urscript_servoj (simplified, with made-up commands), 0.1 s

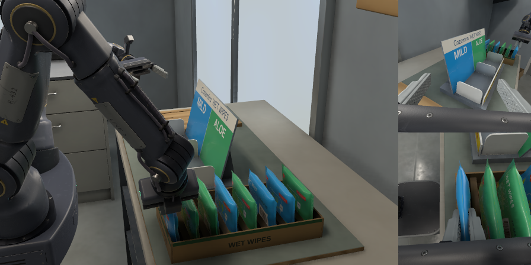R joints 17 23 -2 122 27 40 47, 372 -182 92, 7 58 -81, 100 0 8, 12. L joints 79 45 40 72 32 88 61, 441 456 203, 46 -87 -19, -88 -47 0, 110. Torso joints 504. Base. Camera 234 -1009 611, 23 90 -38, 97 -25 -2
right: servoj([0.2887, 0.4041, -0.0382, 2.1270, 0.4766, 0.6913, 0.8272])
right: rq_move(227)
left: servoj([1.3785, 0.7885, 0.7006, 1.2553, 0.5577, 1.5385, 1.0603])
left: rq_move(1)
set_torso([0.504])
set_base([0.000, 0.000, 0.0000])

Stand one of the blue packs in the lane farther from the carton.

right: servoj([0.2386, 0.3064, -0.0548, 2.1225, 0.4348, 0.7747, 0.9187])
right: rq_move(229)
set_base([0.000, 0.000, -0.0001])
